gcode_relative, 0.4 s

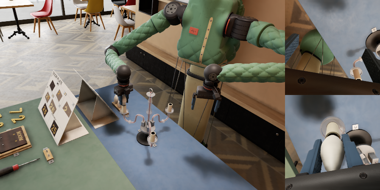R 664 -216 234, -1 1 -100, -97 26 1, 33. L 566 252 352, 0 0 -100, 49 -87 0, 110. Base. Camera 1525 493 1028, -69 -46 -55, -58 81 5

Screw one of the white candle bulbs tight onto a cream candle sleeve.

T1 G91 G1 X0.4 Y0.0 Z0.2 A-0.1 B0.0 C-1.7 S44.2
